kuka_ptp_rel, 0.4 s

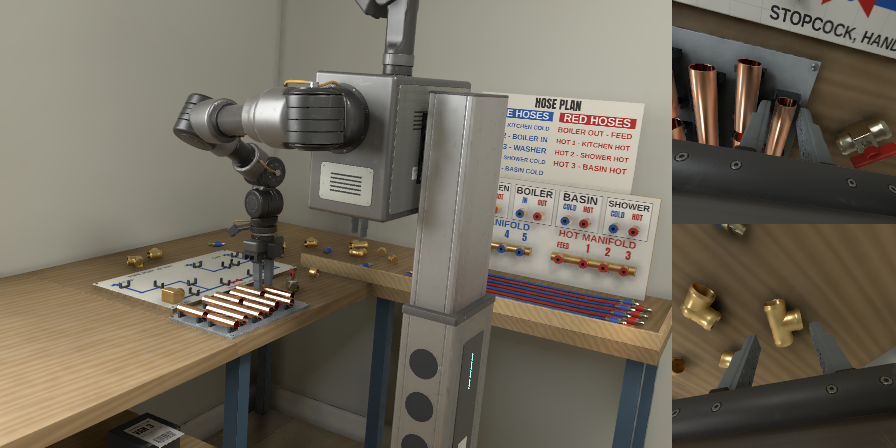R joints 87 57 -126 52 -57 21 -145, 493 -662 49, 0 0 -100, 83 -56 0, 56. L joints 86 -11 -121 91 -59 -1 13, 398 -41 20, -5 0 -100, 2 -100 0, 30. Torso joints 772. Base. Camera -640 1303 542, 52 -83 -20, -84 -54 7

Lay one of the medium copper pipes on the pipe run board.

R: PTP_REL {A1 -0.15, A2 -0.14, A3 -0.02, A4 -0.24, A5 0.08, A6 0.13, A7 -0.02}
L: PTP_REL {A1 -2.47, A2 0.84, A3 2.19, A4 -1.20, A5 -2.56, A6 -1.82, A7 -1.87}
